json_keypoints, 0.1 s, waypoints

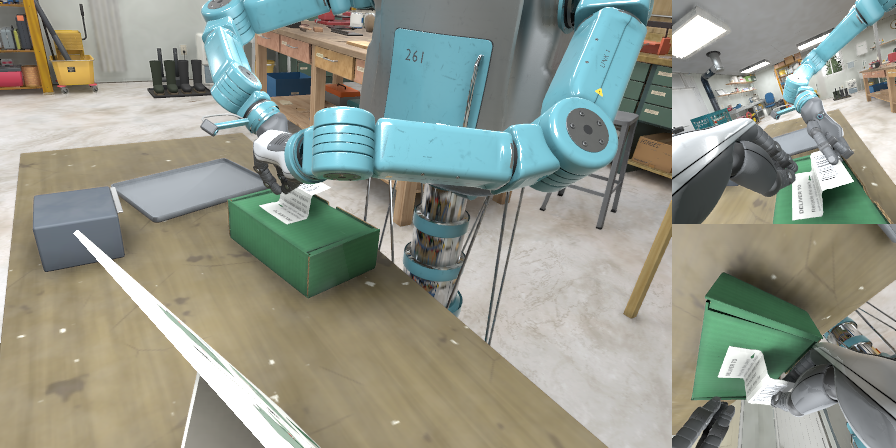R 388 -43 112, 23 97 -9, -56 6 -83, 0, tips 14 41 124, 17 52 126, 6 44 66. L 459 -31 127, -40 -39 -83, -19 92 -34, 0, tips 13 -42 123, 22 -49 125, 4 -50 126. Base. Camera 898 458 404, -67 -58 -46, -68 73 6
{"right": {"points": [360.2, -159.5, 122.1, 393.7, -43.9, 119.8, 382.5, -42.7, 103.2], "thumb": [14.5, 40.9, 124.4], "index": [17.0, 51.9, 125.8], "middle": [6.5, 43.8, 65.7]}, "left": {"points": [506.5, 16.2, 226.9, 457.0, -21.5, 123.7, 460.9, -39.9, 130.6], "thumb": [13.2, -41.8, 122.6], "index": [21.9, -49.3, 125.3], "middle": [3.8, -50.2, 125.7]}, "base": [0.0, 0.0, 0.000]}

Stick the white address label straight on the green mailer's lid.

{"right": {"points": [360.6, -159.0, 124.7, 394.2, -43.3, 122.6, 382.7, -42.1, 105.5], "thumb": [17.5, 49.7, 121.5], "index": [17.2, 45.8, 122.8], "middle": [6.5, 44.8, 63.7]}, "left": {"points": [507.7, 46.8, 217.6, 458.1, 9.1, 114.5, 462.0, -9.4, 121.3], "thumb": [13.7, -42.7, 122.0], "index": [22.6, -49.1, 125.7], "middle": [4.1, -49.6, 124.8]}, "base": [-0.4, 0.2, 0.000]}
